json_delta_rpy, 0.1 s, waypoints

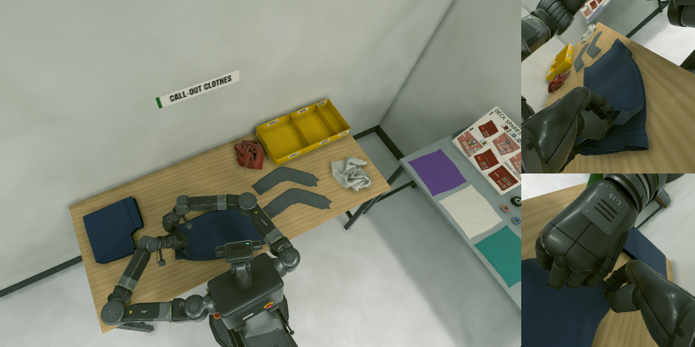R 494 190 74, 0 -8 -100, 0 100 -8, 0, tips 16 51 119, 20 60 126, 4 55 125, -13 52 122, -28 53 109. L 392 192 73, 0 -7 -100, 1 100 -7, 0, tips 13 -48 121, 25 -53 125, 2 -56 125, -13 -51 122, -28 -52 109. Base. Camera -162 100 1736, 40 -25 -88, -46 -89 4

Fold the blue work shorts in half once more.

{"right": {"position": {"x": 1.6, "y": -9.2, "z": 12.1}, "rotation": {"roll": 0.1, "pitch": 0.1, "yaw": -0.8}, "thumb": {"thumb_x": 4.3, "thumb_y": 21.7, "thumb_z": -14.2}, "index": {"index_x": -0.7, "index_y": -24.3, "index_z": -10.8}, "middle": {"middle_x": 0.6, "middle_y": -9.4, "middle_z": -5.2}, "ring": {"ring_x": 0.1, "ring_y": -0.3, "ring_z": -0.3}, "little": {"little_x": 0.1, "little_y": 0.4, "little_z": 0.0}}, "left": {"position": {"x": -2.2, "y": -9.1, "z": 11.8}, "rotation": {"roll": 0.1, "pitch": 0.5, "yaw": 0.4}, "thumb": {"thumb_x": 7.6, "thumb_y": -27.1, "thumb_z": -17.0}, "index": {"index_x": -5.7, "index_y": 17.8, "index_z": -8.7}, "middle": {"middle_x": 2.3, "middle_y": 11.4, "middle_z": -4.3}, "ring": {"ring_x": 0.2, "ring_y": 0.8, "ring_z": -0.3}, "little": {"little_x": 0.5, "little_y": 0.5, "little_z": 0.0}}, "base": {"forward": -0.3, "left": 0.0, "turn_left": 0.0}}
